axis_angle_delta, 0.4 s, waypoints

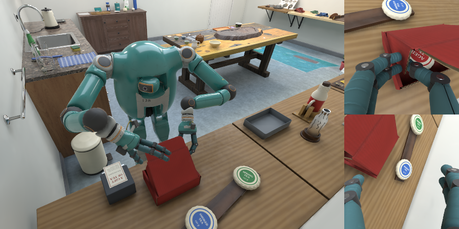R 606 -144 262, 26 63 -73, 55 52 65, 126, tips 0 -74 146, 12 73 147, -12 73 147. L 513 47 113, 69 -28 -66, -24 -96 16, 0, tips 0 11 145, 12 -7 146, -12 -6 146. Base. Camera 1027 -243 797, -73 30 -62, 36 93 2

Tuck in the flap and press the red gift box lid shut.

right position: -4.5 8.2 0.8; rotation: -0.16 -0.62 0.77 26.5; thumb: 0.0 0.0 0.0; index: 0.0 -0.1 0.0
left position: 0.0 0.0 -0.1; rotation: -0.07 0.69 -0.72 0.2; thumb: 0.0 -0.9 -0.4; index: 0.0 0.7 -0.3; middle: 0.0 0.4 -0.2
base: 0.0 0.0 0.0
